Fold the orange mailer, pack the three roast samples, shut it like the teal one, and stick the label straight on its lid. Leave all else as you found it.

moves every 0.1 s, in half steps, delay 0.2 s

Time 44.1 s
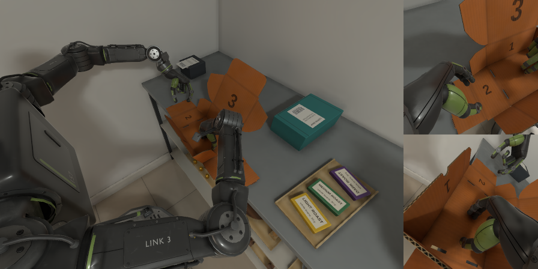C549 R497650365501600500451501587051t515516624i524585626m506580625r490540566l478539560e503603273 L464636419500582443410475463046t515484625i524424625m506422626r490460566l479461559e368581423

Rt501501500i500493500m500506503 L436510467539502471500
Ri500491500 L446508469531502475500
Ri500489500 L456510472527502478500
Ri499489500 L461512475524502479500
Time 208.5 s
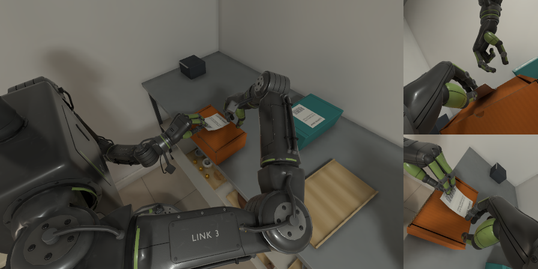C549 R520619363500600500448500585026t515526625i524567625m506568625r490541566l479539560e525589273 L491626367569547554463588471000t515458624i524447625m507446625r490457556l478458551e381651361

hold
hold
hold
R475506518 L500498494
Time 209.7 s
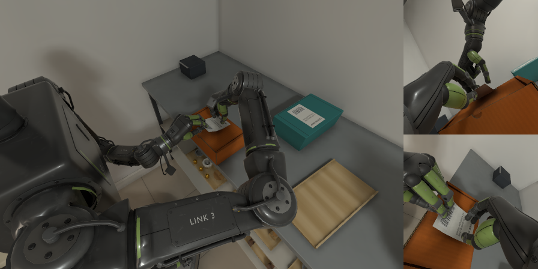C549 R508624373500600500448500585026t515526625i524567625m506568625r490541566l479539560e523590282 L491626366570547554463588471000t515458623i524447625m506447625r490457556l478458551e381652360

hold
R498496501
hold
hold
hold
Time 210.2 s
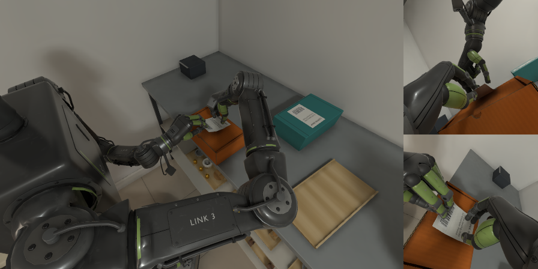C549 R508624373500600500448500585026t515526625i524567625m506568625r490541566l479539560e523590282 L491626365570547554463588471000t515458623i524447625m506447625r490457556l478458551e381652360

R485522502 L498500499
R476544506 L498504499
R480540505 L498504499
R493520502 L498502499
R500504500
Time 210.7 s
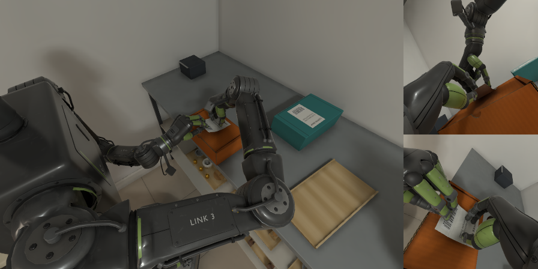C549 R505629374500600500448500585026t515526625i524567625m506568625r490541566l479539560e522593282 L491626365570547554463588471000t515458623i524447625m506447625r490457556l478458551e381652360

R504496501i500501500
R516496510i500502500
R526498519
R517506515i500501500
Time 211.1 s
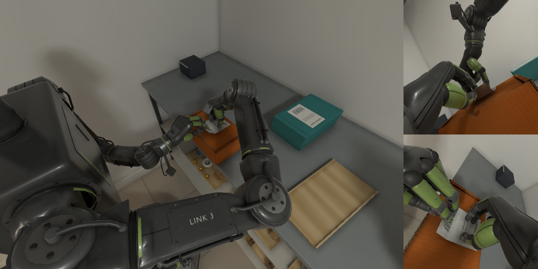C549 R505630375500600500448500585026t515526625i524567625m506568625r490541566l479539560e521593283 L491627366570547554463588471000t515459623i524447625m506447625r490457556l478458551e381652360

R505510505i500499500
R501512498i500499500
L499500498
hold
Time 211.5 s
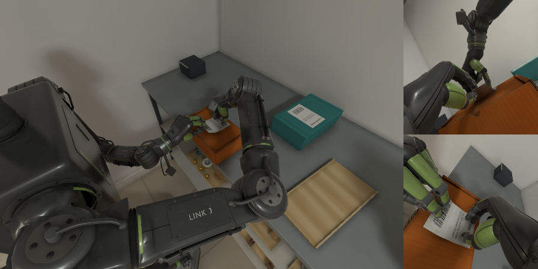C549 R508630378500600500448500585027t516526625i524568625m506567625r490541566l479539560e520593286 L491627365570547554463588471000t515458623i524447625m506447624r490457556l478458551e381652360

hold
hold
hold
Rm500500501
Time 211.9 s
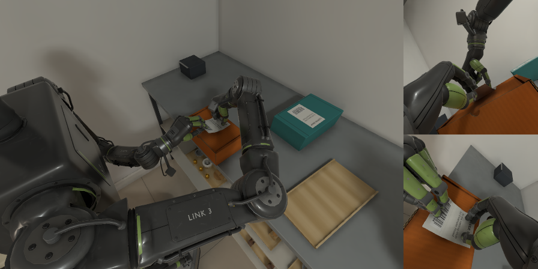C549 R509630378500600500448500585026t516526625i524567625m506567625r490541566l479539560e520593286 L491627365570547554463588471000t515459623i524447625m506447624r490457556l478458551e381652360

Rt499501499 L500500500
hold
hold
Rt498502500
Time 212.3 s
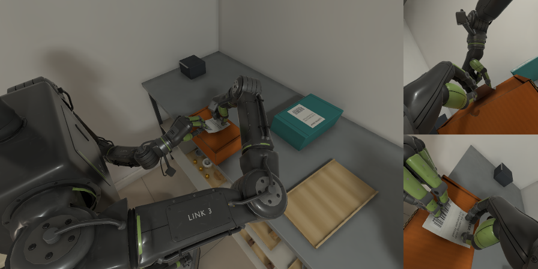C549 R508630378500600500448500585026t516526625i524567625m506567625r490541566l479539560e520593286 L491627365570547554463588471000t515458623i524447625m506447624r490457556l478458551e381652360

Rt499501500
Rt500505500i500498500m500498500r500500499l500500499 L502494501t500496499i499503499m500502499
Rt500509498i499496499m500496499r500500497l500500497 L504490501502500499500t501500500i500501500m500501500
Rl501500497 L503486503503500497500t500502500i500498500m500498500
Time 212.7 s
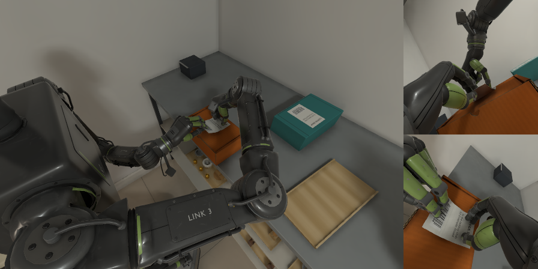C549 R508630378500600501448499585026t515525624i524567625m506566625r490541566l479539560e520593286 L491627365570547554463588471000t515458623i524447625m506447624r490457556l478458551e381652360

Rt500507499m500499500r500500497 L503484503503500497500t500504500i500495500m500495500
Rt500502500i500501500m500501500r500500497l501501498 L503484503503500497500t500511500i502486501m500488500r500501502l500501501
Rt500499501m500502501 L501484502501500496500t501527500i500480500m500483500r500503503l501503503
Ri501502501m500503501r500501498l500501499 L499482502501500496500t502542498i500475501m500471501r500501505l501502505
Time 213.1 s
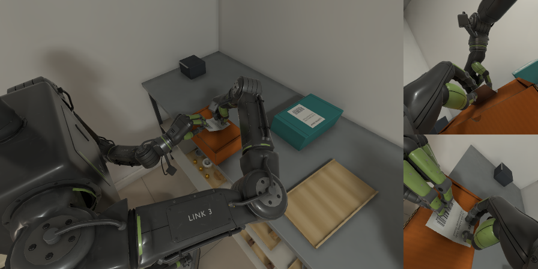C549 R509631377500600500448500585018t516531623i523563624m506563624r490540563l479539557e520593285 L492624366571545555464589473001t514461624i524445625m507445624r490457556l478458551e382652360

Rt499497501r500501500 L500482500503500497500t502552495i499465500m500468502r500501503
Rm500503501r500500501l500500501 L500482500503500497500t502542492m500474501r500500502l500500502e508498508
Ri500502501r500500502l500499502 L497482497503500497500t502528491m500484499r500501505l500500502
Rt499497501 L497490497502500499500
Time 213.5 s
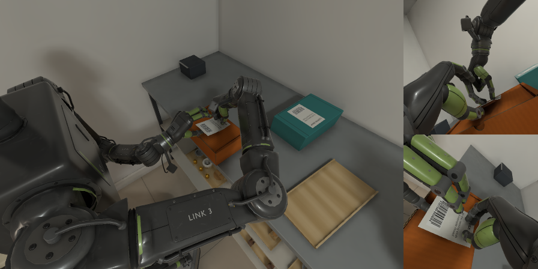C549 R509631378500600500448500585018t516531623i523565625m506564624r490541561l479540555e520593286 L493621366572542556467591474072t516502624i524415627m507415626r490459561l479461555e384652361

Rr500500502 L495490495501500498500
Rl500500501 L491490494501500498500t500513494r500500502l500500502
R499510498l500500501 L489490493501500498500t500507497
Rr499500501 L484492490t499501499
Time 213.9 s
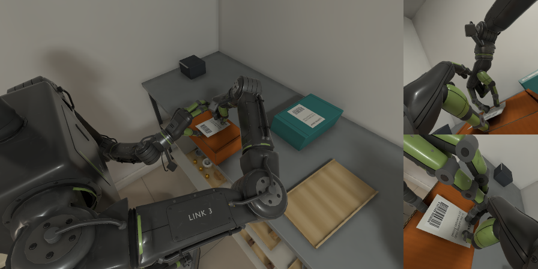C549 R509631378500600500448500585019t516530624i523564625m506565624r491541563l479539557e520593286 L493617366573538557470592476096t517520620i524399626m507399625r490460565l478461557e385651362

Rl500500501 L476496483t498488505l501500501
L477500484t498485506
L488498491t499486505
Lt500492502
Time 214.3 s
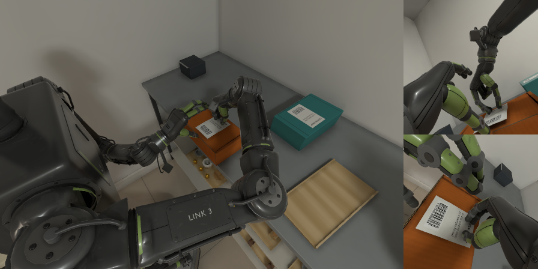C549 R509631378500600501448500585019t516530624i523564625m506565625r490541564l478539558e520593286 L489616364573538557470593477096t516522619i524399626m507399625r490460566l478461559e383652360

hold
hold
hold
L499492551493506511500e495492542
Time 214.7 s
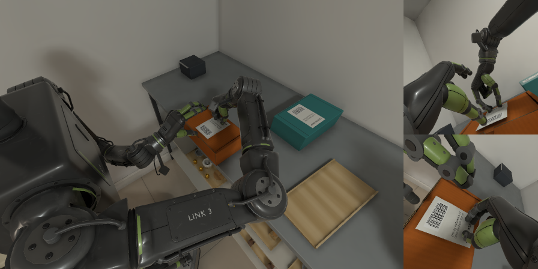C549 R509631378500600501448500585019t516530624i523564625m506565625r490541564l478539558e520593286 L488615363573538557470593477094t515508624i524399626m507399625r490460566l479461559e381652360

L498482601486514523500e493480589
R498504499 L489476619483518526500e489462619
R497498497 L481478617483516526500e479444633
R479492484 L475480611485516525500
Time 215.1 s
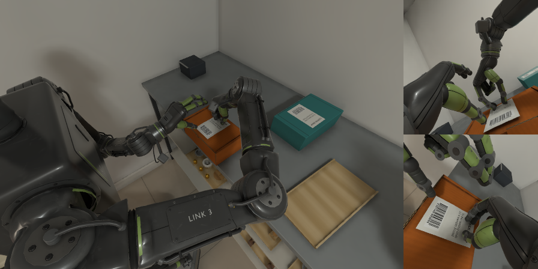C549 R509631378500600501448499585019t516531624i523565625m506566625r490541564l478539558e520593286 L488614373572547551461588474093t515507624i524399626m507399625r490460566l479461559e381650369

R457488466t499497500 L466482603486516523500
R452494462i500501500m500501500r500500501l501500501 L458484596488514522500
R463506469 L455486592488514522500
R478514482t500499500e503502488 L463490575489510518500
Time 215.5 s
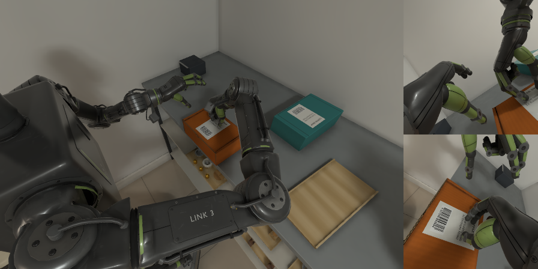C549 R504630375500600500448500585023t515528624i523566626m506566625r490541564l478539558e522594282 L483611398567565536442576470093t515507624i524399626m507399625r490460566l479461559e373634397

R491512494r500499501e501500496 L475494555493506513500t500501500
R495500495 L488496530496504507500
R490492489 L495498509
R478492480
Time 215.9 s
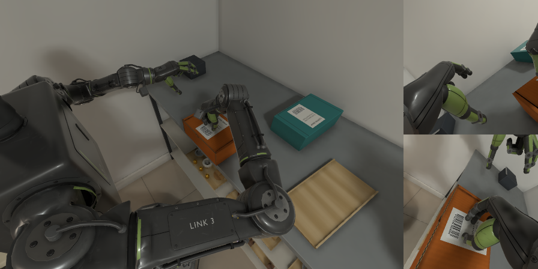C549 R499631371500600501448500585026t514526624i523567626m506567625r490541566l479539559e522594279 L475609414560576526430565470093t515507624i524399626m507399625r490460566l479461559e358613411

R470498473 L499498496
R477508479
R490512491
R499500498
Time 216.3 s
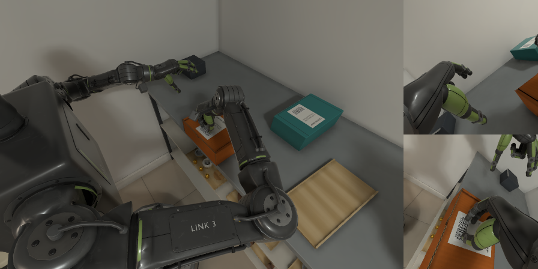C549 R495630368500600500448500585026t515526624i523567626m506567625r490540566l479539559e523595276 L474609416559577525429564470094t515508624i524399626m507399625r490460566l479461559e357610412

R499486496
R504466493
R507448487501504502500
R521450468505516505500
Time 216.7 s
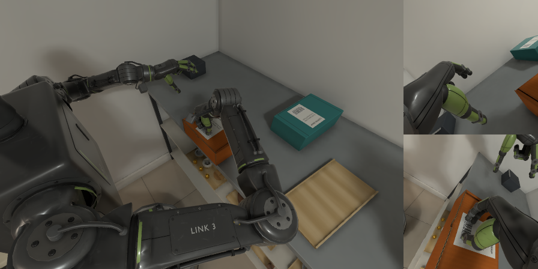C549 R493630367500600500448500585026t515526624i523567626m506567625r490540566l479539559e523595276 L475609416559577525429564470094t515508624i524399626m507399625r490460566l479461559e357611412

R537462446506528508500
R551474427510538511500
R559482418511542511500
R562486413511544511500e493494372
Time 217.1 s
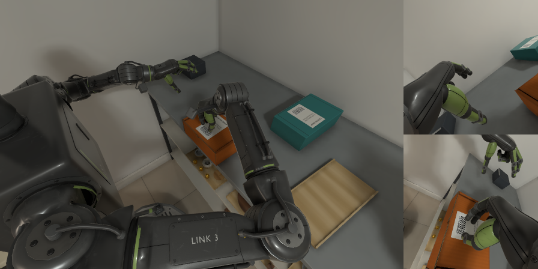C549 R498621360497600503458496591026t515526624i523567626m506567625r490540566l479539559e525592267 L474609416559577525429564470094t515508624i524399626m507399625r490460566l479461559e357611412

R560486413511546513500e482486371
R560486415513546514500e471484374
R558488416511544513500
R538490442506530508500
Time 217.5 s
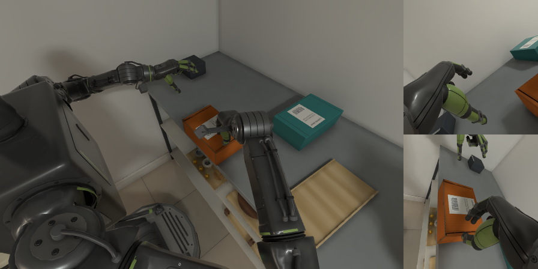C549 R510617342491599515491485598026t515526624i523567626m506567625r490540566l479539559e523591239 L475609416559577525429564470094t515508624i524399626m507399625r490460566l479461559e357611412

R514494477
hold
R499500504500500500500
hold
